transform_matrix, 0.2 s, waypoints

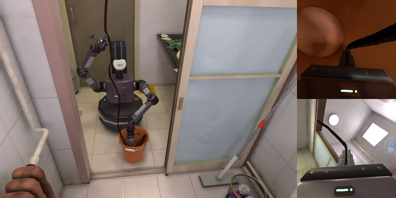R 476 -70 1177, 73 27 62, 66 -51 -55, 4. L 595 84 135, 50 0 -87, 87 3 50, 4. Camera 1818 22 1556, -82 13 -56, 13 99 4
right matrix: -0.172 0.656 0.735 0.476 -0.815 -0.514 0.269 -0.070 0.554 -0.552 0.623 1.177; gripper: 0.004
left matrix: -0.027 0.867 0.498 0.595 0.999 0.034 -0.003 0.084 -0.020 0.497 -0.867 0.135; gripper: 0.004

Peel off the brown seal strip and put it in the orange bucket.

right matrix: -0.177 0.658 0.732 0.476 -0.818 -0.512 0.262 -0.070 0.547 -0.552 0.629 1.178; gripper: 0.000
left matrix: -0.020 0.867 0.497 0.595 1.000 0.026 -0.006 0.083 -0.018 0.497 -0.868 0.136; gripper: 0.000
